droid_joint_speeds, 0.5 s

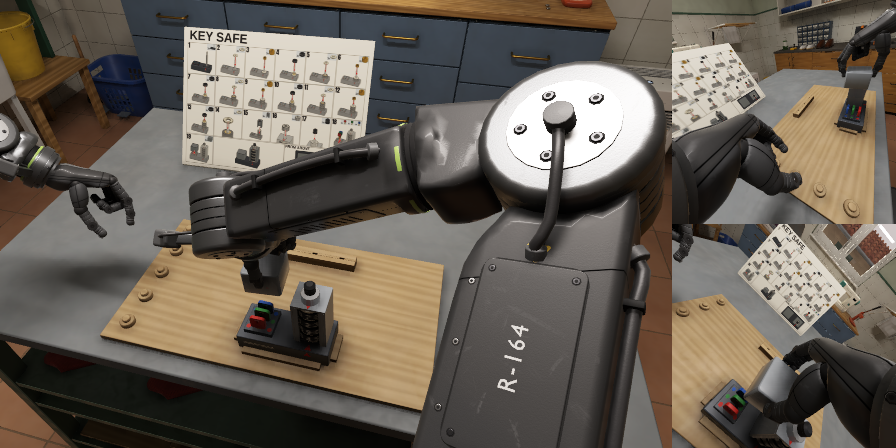R joints 122 14 -116 117 70 -66 104, 462 25 168, 0 0 -100, 100 8 0, 47, tips 12 10 104, 19 70 105, 4 70 105, -9 35 47, -18 35 43. L joints 96 69 -106 85 139 -60 -28, 508 297 140, -32 -42 -85, -79 62 -1, 18, tips 12 -18 105, 12 -61 106, 5 -36 62, -8 -34 55, -18 -33 50. Torso joints 724. Base. Camera 82 -174 638, 70 18 -69, 24 -97 -1

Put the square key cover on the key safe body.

[-0.14, -0.12, -0.10, 0.00, -0.19, -0.02, 0.26, 0.60, 0.000, 0.000, 0.000, 0.000, 0.000, 0.000, 0.000, 0.000, 0.000, 0.000, 0.000, 0.000, 0.000, 0.000, 0.000, 0.00, 0.00, 0.00, 0.01, 0.00, 0.00, 0.00, 0.77, 0.000, 0.000, 0.000, 0.000, 0.000, 0.000, 0.000, 0.000, 0.000, 0.000, 0.000, 0.000, 0.000, 0.000, 0.000, -0.001, 0.000, 0.000, 0.000]
